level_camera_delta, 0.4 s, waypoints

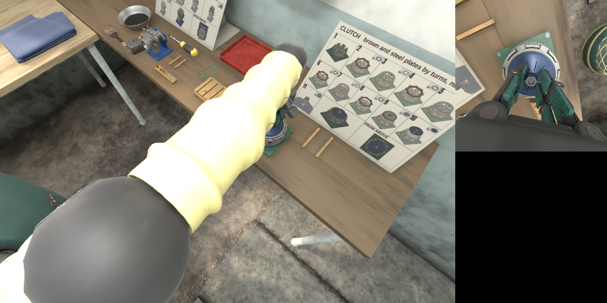R 131 592 395, 0 100 0, -99 0 -17, 28. Base. Camera 691, -2 91 42, 100 2 0

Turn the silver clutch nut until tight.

R499500500500461500500 B500500500
